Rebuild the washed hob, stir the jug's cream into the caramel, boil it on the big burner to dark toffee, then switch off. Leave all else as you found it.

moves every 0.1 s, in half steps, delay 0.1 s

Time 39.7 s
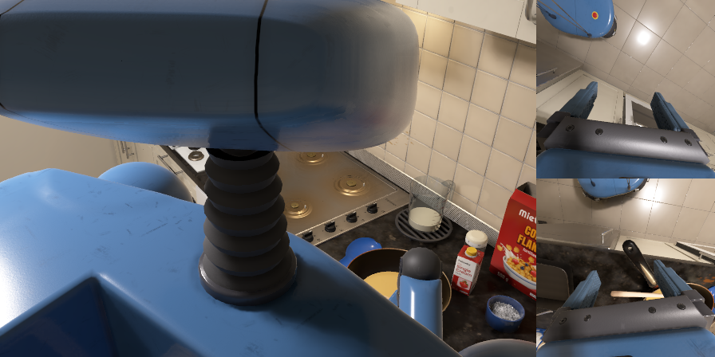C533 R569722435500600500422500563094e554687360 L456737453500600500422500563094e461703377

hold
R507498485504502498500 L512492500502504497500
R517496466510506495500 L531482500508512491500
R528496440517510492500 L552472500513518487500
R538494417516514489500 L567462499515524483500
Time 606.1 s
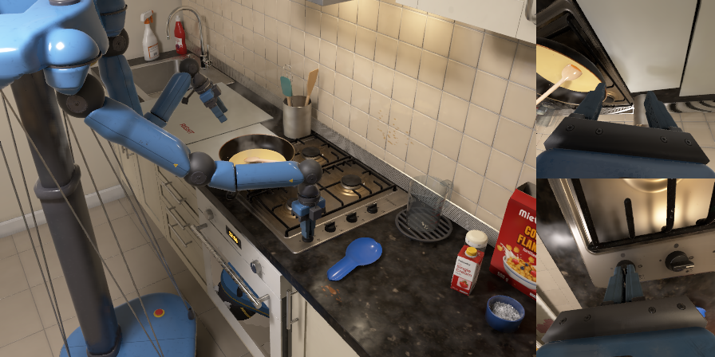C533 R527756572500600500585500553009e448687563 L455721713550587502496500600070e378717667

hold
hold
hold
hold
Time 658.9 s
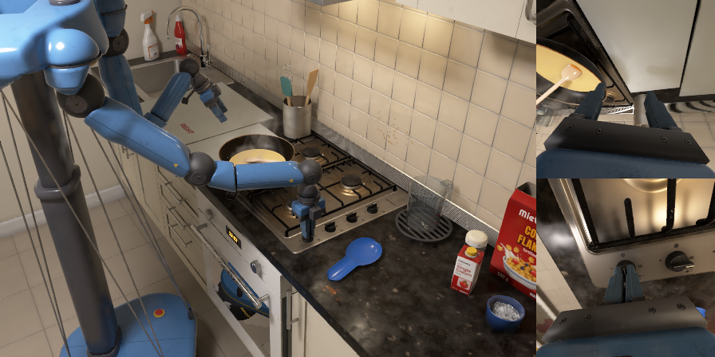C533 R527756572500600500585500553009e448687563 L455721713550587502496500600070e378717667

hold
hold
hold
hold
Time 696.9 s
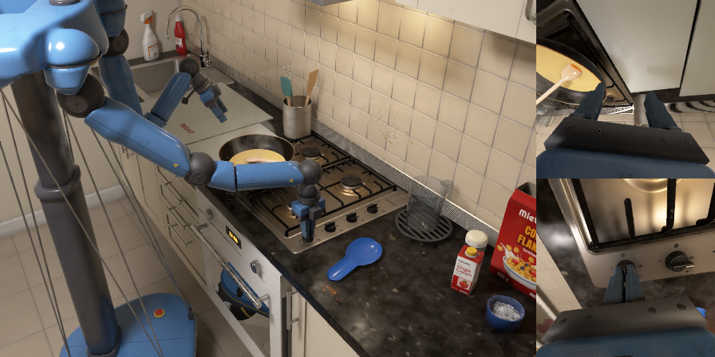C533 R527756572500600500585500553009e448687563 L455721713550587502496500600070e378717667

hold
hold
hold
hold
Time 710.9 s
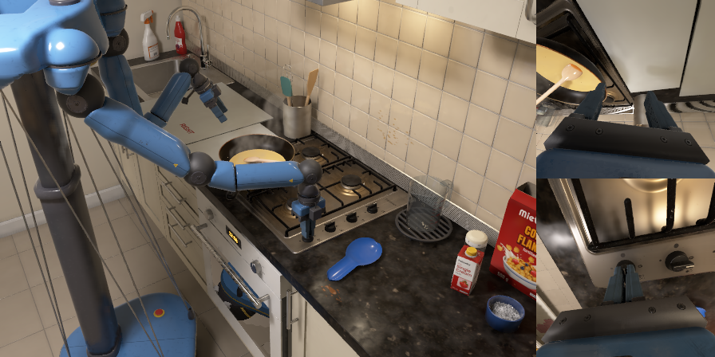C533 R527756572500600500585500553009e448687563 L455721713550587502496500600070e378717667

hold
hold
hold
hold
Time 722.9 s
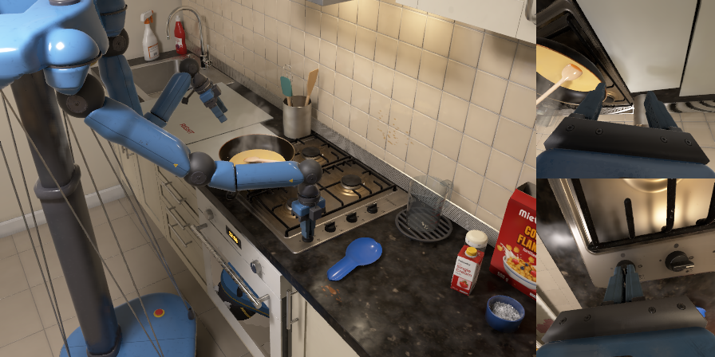C533 R527756572500600500585500553009e448687563 L455721713550587502496500600070e378717667

hold
hold
hold
hold
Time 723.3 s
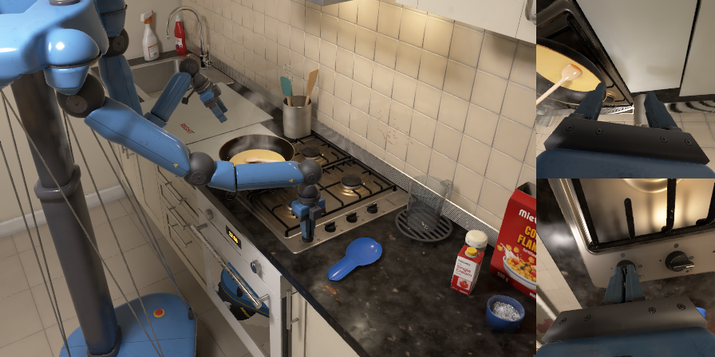C533 R527756572500600500585500553009e448687563 L455721713550587502496500600070e378717667

hold
hold
hold
hold
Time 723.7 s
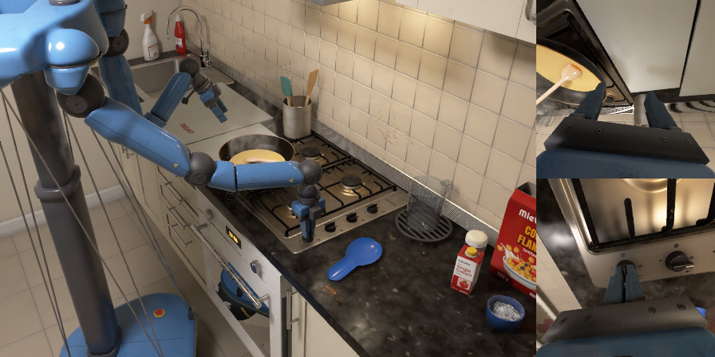C533 R527756572500600500585500553009e448687563 L455721713550587502496500600070e378717667

hold
hold
hold
hold
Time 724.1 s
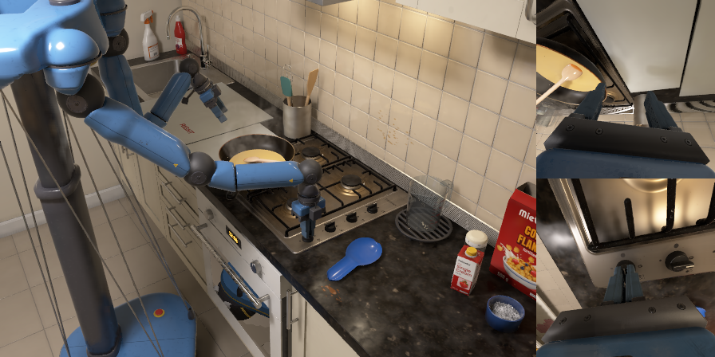C533 R527756572500600500585500553009e448687563 L455721713550587502496500600070e378717667

hold
hold
hold
hold
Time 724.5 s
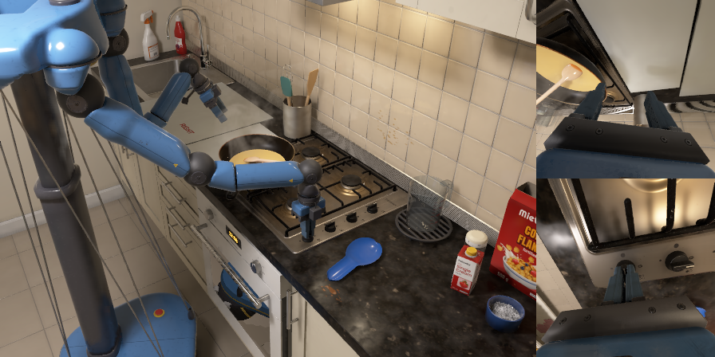C533 R527756572500600500585500553009e448687563 L455721713550587502496500600070e378717667

hold
hold
hold
hold
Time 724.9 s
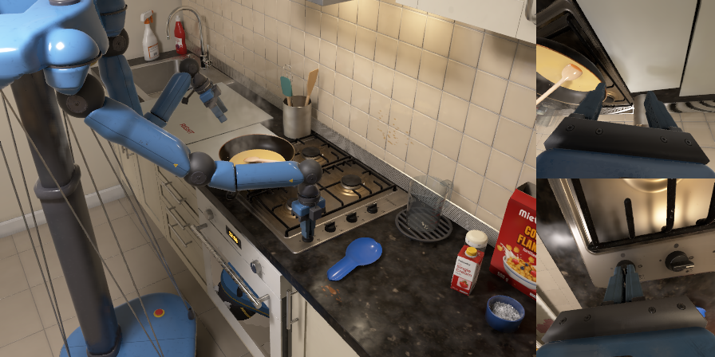C533 R527756572500600500585500553009e448687563 L455721713550587502496500600070e378717667

hold
hold
hold
hold
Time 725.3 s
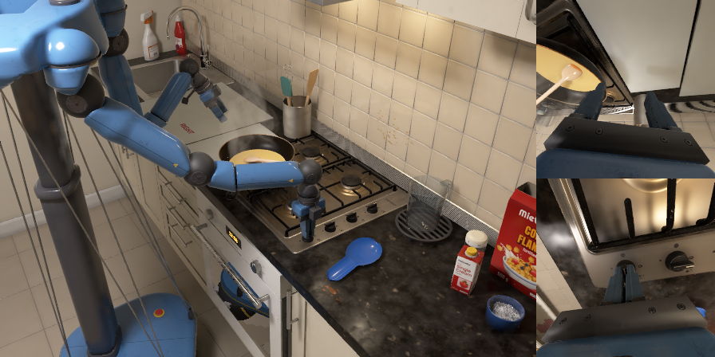C533 R527756572500600500585500553009e448687563 L455721713550587502496500600070e378717667

hold
hold
hold
hold
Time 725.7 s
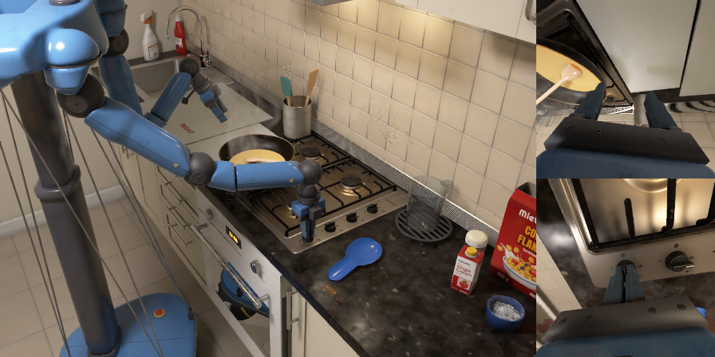C533 R527756572500600500585500553009e448687563 L455721713550587502496500600070e378717667

hold
hold
hold
hold
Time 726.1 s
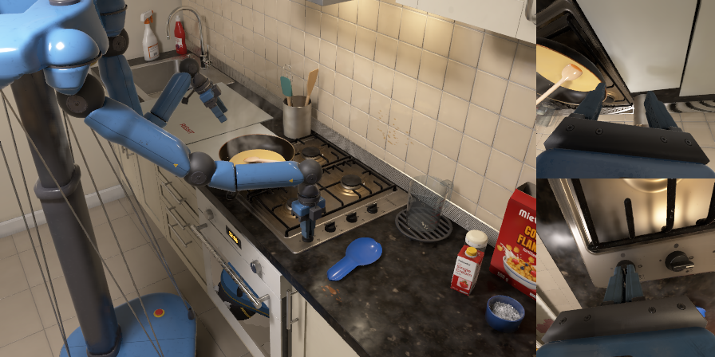C533 R527756572500600500585500553009e448687563 L455721713550587502496500600070e378717667

hold
hold
hold
hold
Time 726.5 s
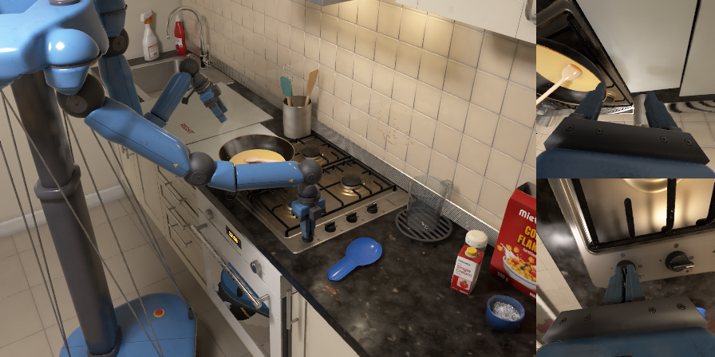C533 R527756572500600500585500553009e448687563 L455721713550587502496500600070e378717667

hold
hold
hold
hold
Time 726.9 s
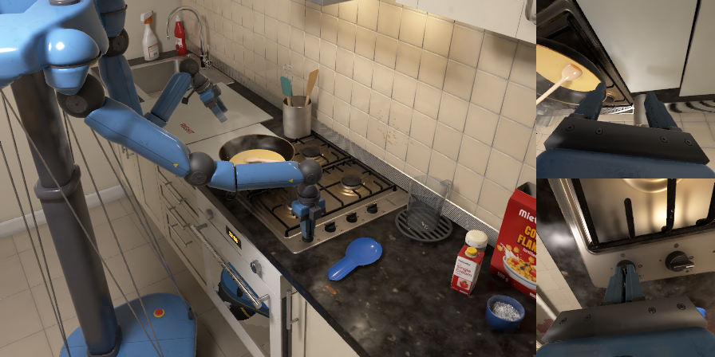C533 R527756572500600500585500553009e448687563 L455721713550587502496500600070e378717667

hold
hold
hold
hold
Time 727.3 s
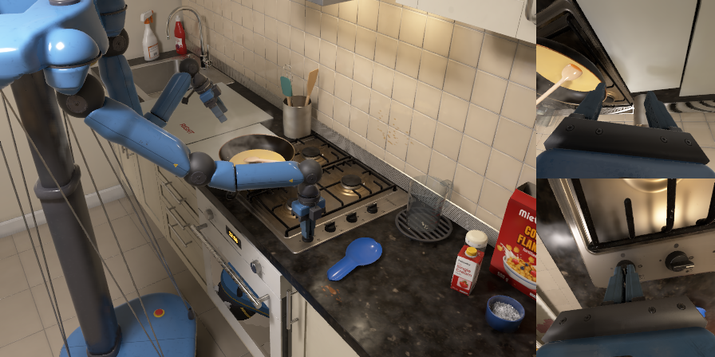C533 R527756572500600500585500553009e448687563 L455721713550587502496500600070e378717667

hold
hold
hold
hold
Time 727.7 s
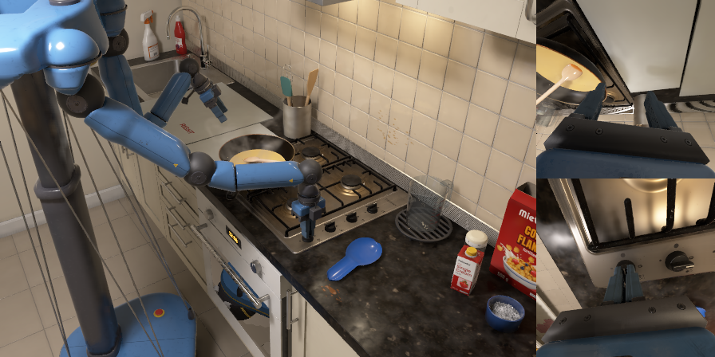C533 R527756572500600500585500553009e448687563 L455721713550587502496500600070e378717667

hold
hold
hold
hold
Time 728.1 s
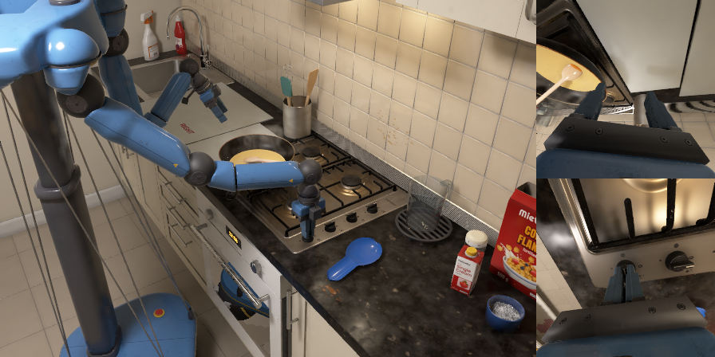C533 R527756572500600500585500553009e448687563 L455721713550587502496500600070e378717667

hold
hold
hold
hold
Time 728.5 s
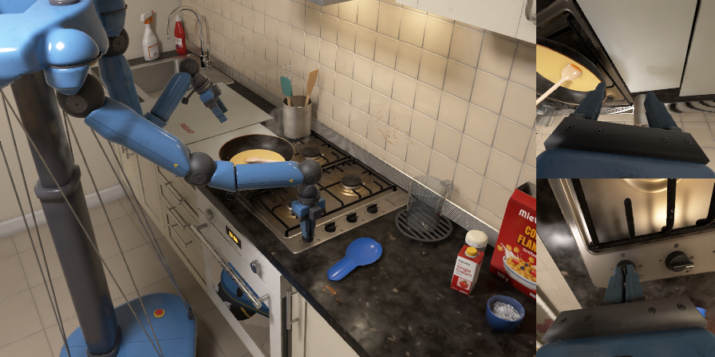C533 R527756572500600500585500553009e448687563 L455721713550587502496500600070e378717667

hold
hold
hold
hold
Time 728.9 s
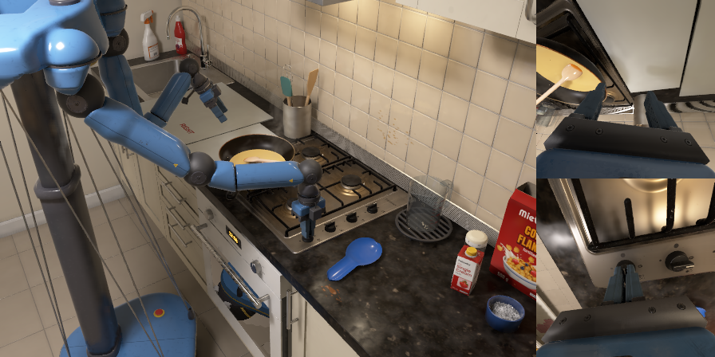C533 R527756572500600500585500553009e448687563 L455721713550587502496500600070e378717667

hold
hold
hold
hold
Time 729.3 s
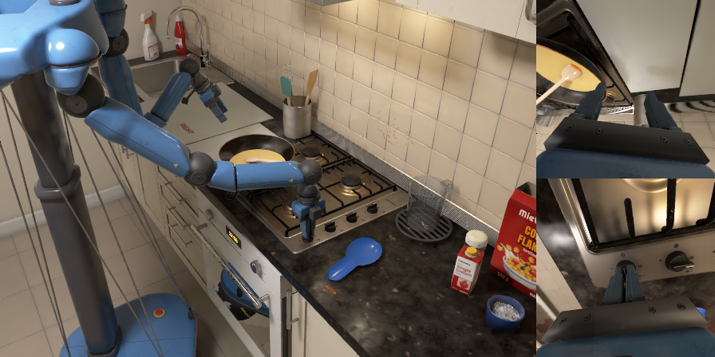C533 R527756572500600500585500553009e448687563 L455721713550587502496500600070e378717667

hold
hold
hold
hold
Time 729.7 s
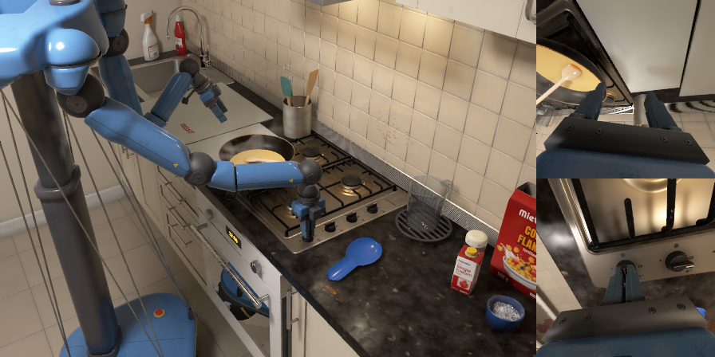C533 R527756572500600500585500553009e448687563 L455721713550587502496500600070e378717667

hold
hold
hold
hold
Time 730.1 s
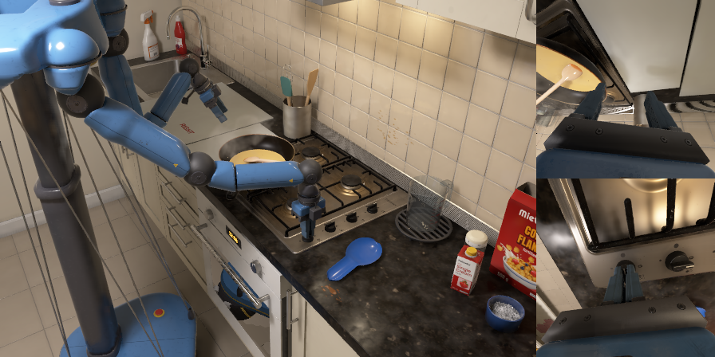C533 R527756572500600500585500553009e448687563 L455721713550587502496500600070e378717667

hold
hold
hold
hold
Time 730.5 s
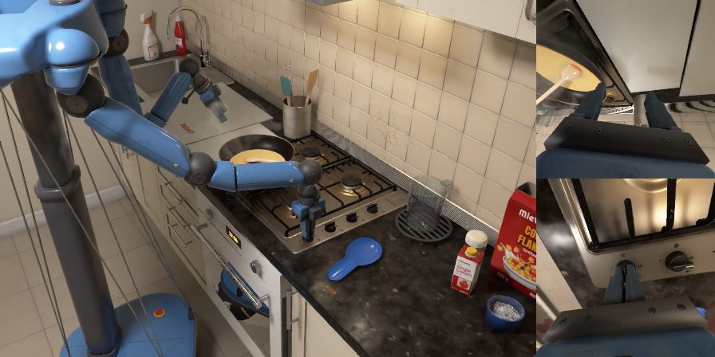C533 R527756572500600500585500553009e448687563 L455721713550587502496500600070e378717667

hold
hold
hold
hold
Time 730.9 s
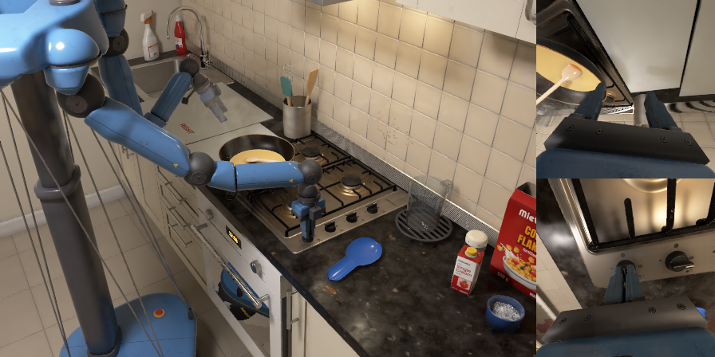C533 R527756572500600500585500553009e448687563 L455721713550587502496500600070e378717667

hold
hold
hold
hold
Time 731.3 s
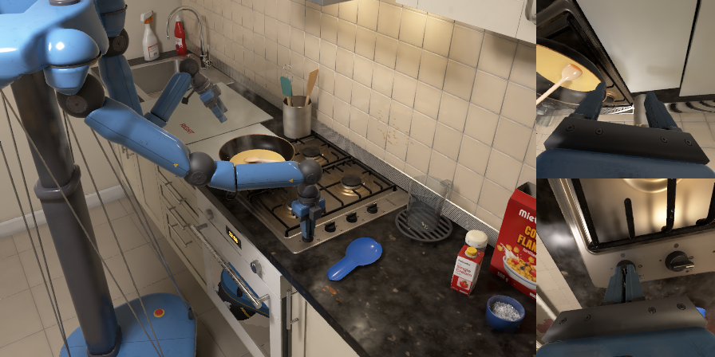C533 R527756572500600500585500553009e448687563 L455721713550587502496500600070e378717667

hold
hold
hold
hold
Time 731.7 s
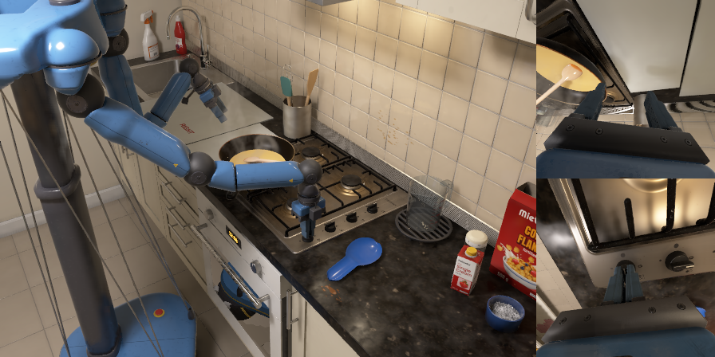C533 R527756572500600500585500553009e448687563 L455721713550587502496500600070e378717667

hold
hold
hold
hold
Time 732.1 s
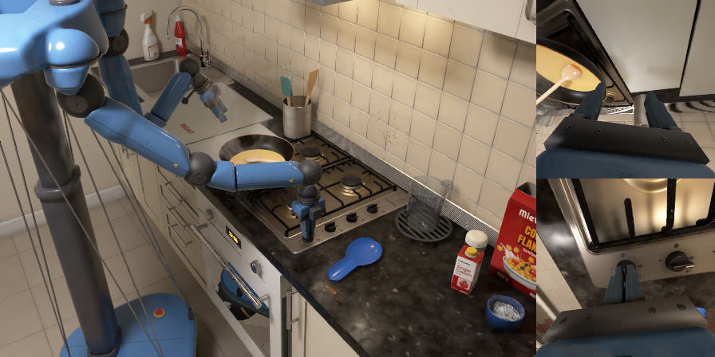C533 R527756572500600500585500553009e448687563 L455721713550587502496500600070e378717667

hold
hold
hold
hold
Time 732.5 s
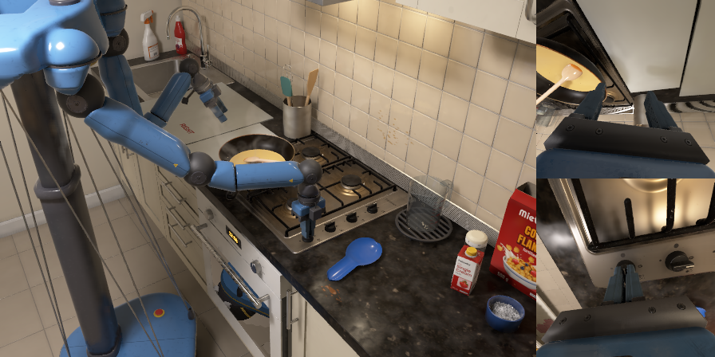C533 R527756572500600500585500553009e448687563 L455721713550587502496500600070e378717667

hold
hold
hold
hold
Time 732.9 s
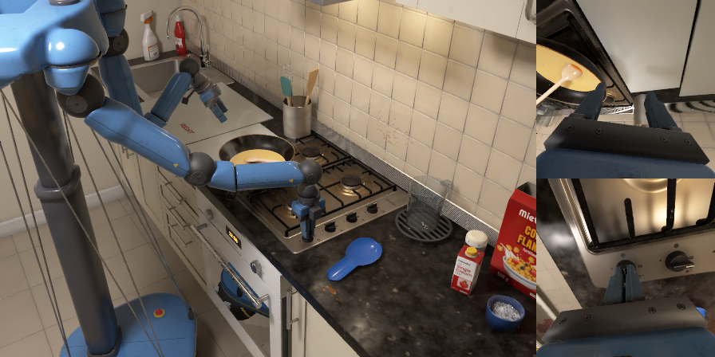C533 R527756572500600500585500553009e448687563 L455721713550587502496500600070e378717667

hold
hold
hold
hold
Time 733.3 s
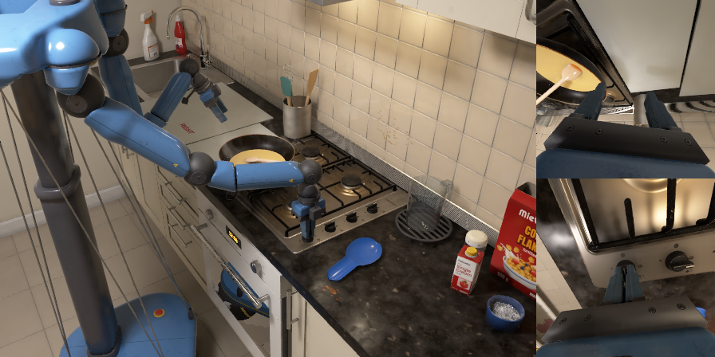C533 R527756572500600500585500553009e448687563 L455721713550587502496500600070e378717667

hold
hold
hold
hold
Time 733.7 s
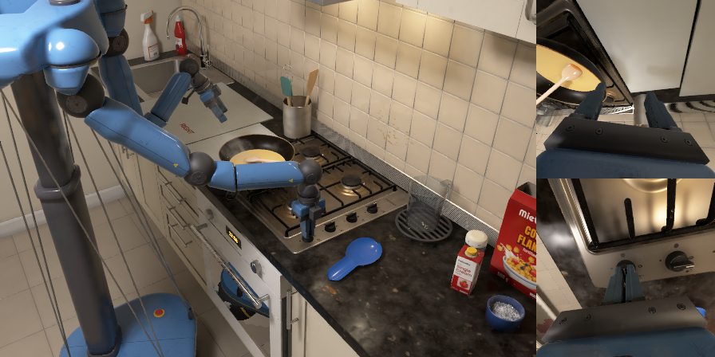C533 R527756572500600500585500553009e448687563 L455721713550587502496500600070e378717667

hold
hold
hold
hold
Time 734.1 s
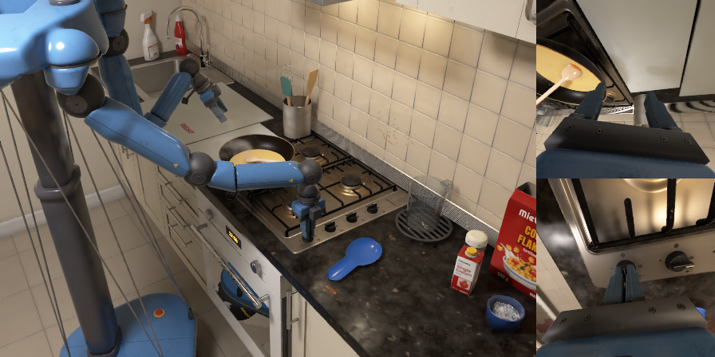C533 R527756572500600500585500553009e448687563 L455721713550587502496500600070e378717667

hold
hold
hold
hold
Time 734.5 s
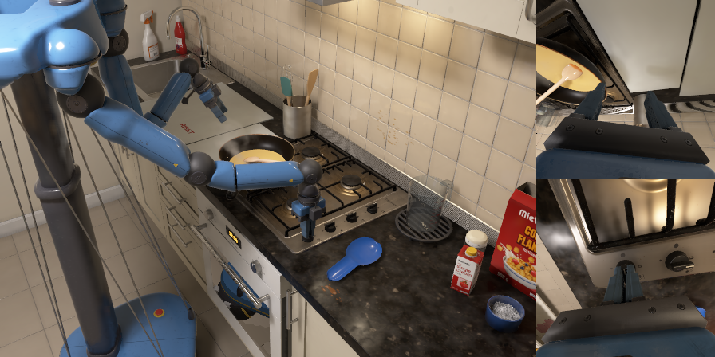C533 R527756572500600500585500553009e448687563 L455721713550587502496500600070e378717667

hold
hold
hold
hold
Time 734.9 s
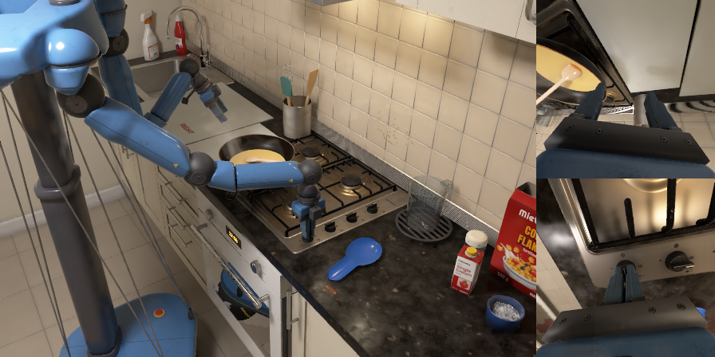C533 R527756572500600500585500553009e448687563 L455721713550587502496500600070e378717667

hold
hold
hold
hold
